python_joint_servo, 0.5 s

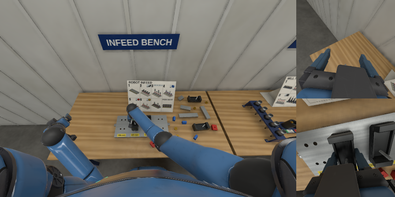R joints -37 31 50 0 -81 37, 503 97 54, 0 -1 -100, -1 -100 1, 56. L joints 43 -10 138 0 -75 4, 394 508 324, 58 55 -60, 71 -70 5, 94. Torso joints 842. Base. Camera 107 -1 910, 61 -2 -80, -3 -100 0
right.servo_j([-0.640, 0.539, 0.873, -0.005, -1.417, 0.651])
right.gripper.move(0.056)
left.servo_j([0.750, -0.169, 2.401, -0.003, -1.303, 0.067])
left.gripper.move(0.094)
torso.move(0.842)
base.move(0.000, 0.000, 0.000)

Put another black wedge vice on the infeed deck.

right.servo_j([-0.638, 0.540, 0.850, 0.002, -1.388, 0.647])
right.gripper.move(0.046)
left.servo_j([0.753, -0.173, 2.405, 0.001, -1.301, 0.064])
